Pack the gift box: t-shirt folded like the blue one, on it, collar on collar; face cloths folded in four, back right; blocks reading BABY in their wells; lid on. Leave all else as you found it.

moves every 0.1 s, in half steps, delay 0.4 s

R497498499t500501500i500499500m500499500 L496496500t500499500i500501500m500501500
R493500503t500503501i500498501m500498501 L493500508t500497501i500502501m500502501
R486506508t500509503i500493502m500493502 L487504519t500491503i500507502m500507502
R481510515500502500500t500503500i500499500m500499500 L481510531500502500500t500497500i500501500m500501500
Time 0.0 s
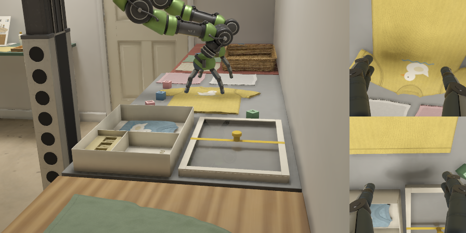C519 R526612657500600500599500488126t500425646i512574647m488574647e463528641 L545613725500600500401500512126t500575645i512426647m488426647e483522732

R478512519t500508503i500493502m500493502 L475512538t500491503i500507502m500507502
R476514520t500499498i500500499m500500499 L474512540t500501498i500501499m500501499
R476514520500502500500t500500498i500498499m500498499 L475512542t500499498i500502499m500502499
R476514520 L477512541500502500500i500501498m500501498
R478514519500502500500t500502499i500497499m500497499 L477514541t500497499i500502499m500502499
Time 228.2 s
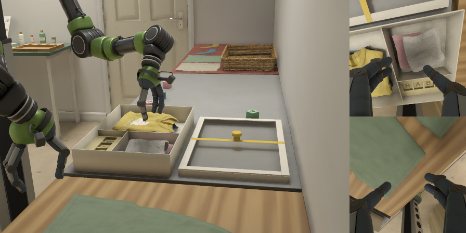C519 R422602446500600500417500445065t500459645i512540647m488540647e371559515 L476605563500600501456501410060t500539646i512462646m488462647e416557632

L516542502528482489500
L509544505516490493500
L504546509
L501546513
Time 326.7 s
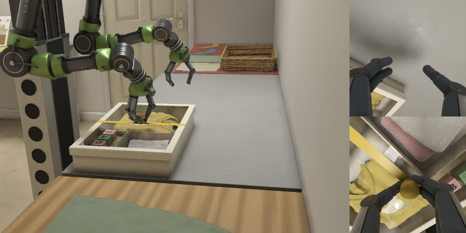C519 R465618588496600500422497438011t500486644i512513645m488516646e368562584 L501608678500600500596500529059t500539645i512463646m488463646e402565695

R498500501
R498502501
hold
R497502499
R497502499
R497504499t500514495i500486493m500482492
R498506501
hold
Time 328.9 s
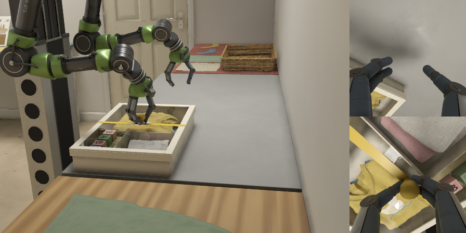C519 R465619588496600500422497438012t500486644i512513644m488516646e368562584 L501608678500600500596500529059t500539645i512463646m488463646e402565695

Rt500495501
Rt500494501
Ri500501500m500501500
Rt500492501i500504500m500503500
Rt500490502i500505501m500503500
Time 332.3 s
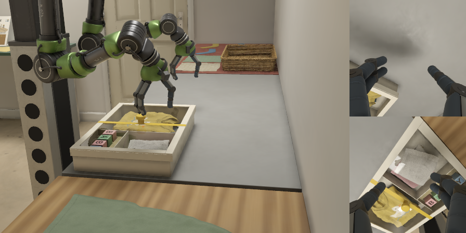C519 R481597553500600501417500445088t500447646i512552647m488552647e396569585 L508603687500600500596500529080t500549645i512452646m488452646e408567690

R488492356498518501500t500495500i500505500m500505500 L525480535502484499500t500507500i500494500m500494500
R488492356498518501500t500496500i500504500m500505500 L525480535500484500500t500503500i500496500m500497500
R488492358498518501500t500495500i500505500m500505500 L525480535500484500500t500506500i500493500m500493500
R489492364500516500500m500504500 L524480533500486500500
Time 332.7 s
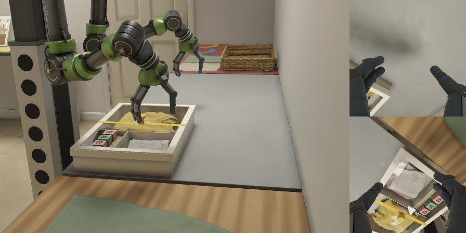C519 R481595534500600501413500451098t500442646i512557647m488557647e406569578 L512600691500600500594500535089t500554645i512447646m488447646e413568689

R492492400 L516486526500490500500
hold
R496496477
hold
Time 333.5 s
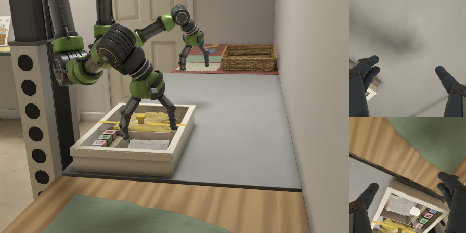C519 R478594496500600501407500464116t500433646i512566647m488566647e417565559 L519595700500600500588500548109t500564646i512437647m488437646e422569688

R499500503
hold
hold
L498500501
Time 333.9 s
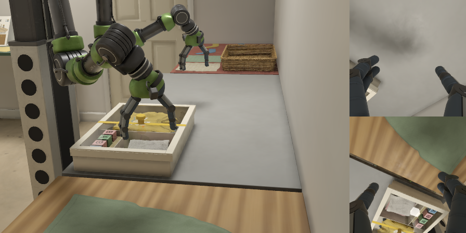C519 R478594496500600501407500465116t500433646i512566647m488566647e417565558 L519595700500600500588500548109t500564646i512437647m488437646e422569688

hold
hold
hold
hold
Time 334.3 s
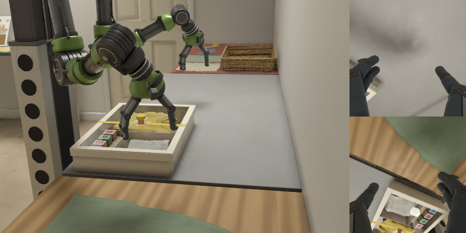C519 R478594496500600501407500464116t500433646i512566647m488566647e417565558 L519595700500600500588500548109t500564646i512437647m488437646e422569688

hold
hold
hold
hold
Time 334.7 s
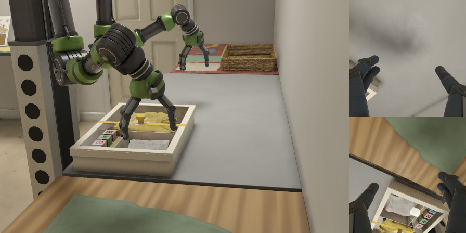C519 R478594496500600501407500464116t500433646i512566647m488566647e417565559 L519595700500600500588500548109t500564646i512437647m488437646e422569688

done
